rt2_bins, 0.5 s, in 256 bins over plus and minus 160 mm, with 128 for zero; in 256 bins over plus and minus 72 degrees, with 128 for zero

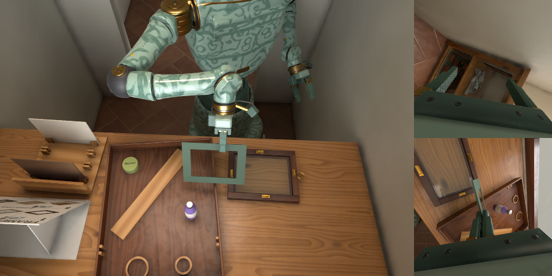R 522 -265 990, 46 -21 -86, 75 -42 51, 2. L 295 265 704, 82 2 -57, 57 2 82, 110. Base. Camera 916 -476 1800, -47 19 -86, 39 92 -1

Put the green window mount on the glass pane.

0 147 225 98 114 97 129 255 128 128 128 128 128 128 0 128 128 128
